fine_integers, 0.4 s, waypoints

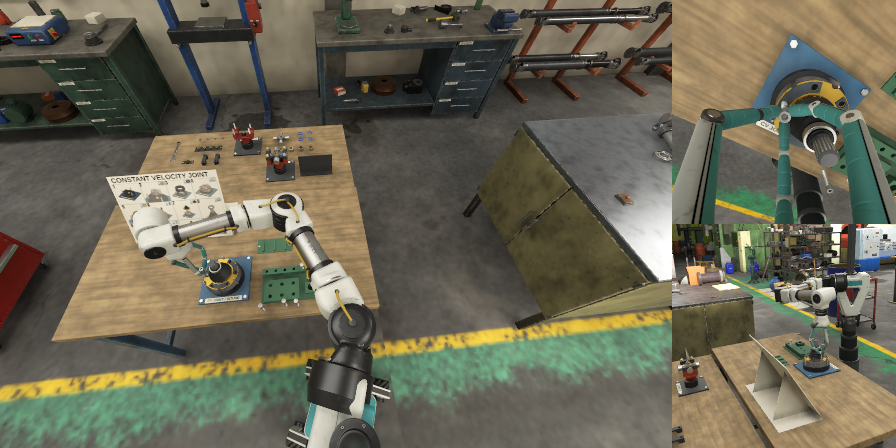R 623 -326 118, -3 1 -100, -93 -36 3, 10, tips 0 -10 198, 10 6 198, -10 6 198. Base. Head -76 56. Camera 49 -78 990, 13 -54 -83, -97 -24 0
62346,-32622,11777,25757,-17762,-513,1015,0,-1046,19817,1012,623,19843,-1023,643,19834,0,0,0,-13253,9767

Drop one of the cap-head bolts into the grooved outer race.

62338,-32659,10587,25761,-17774,-291,818,0,479,19293,-1178,-676,18858,1263,-650,18831,-52,-36,5,-13248,9768
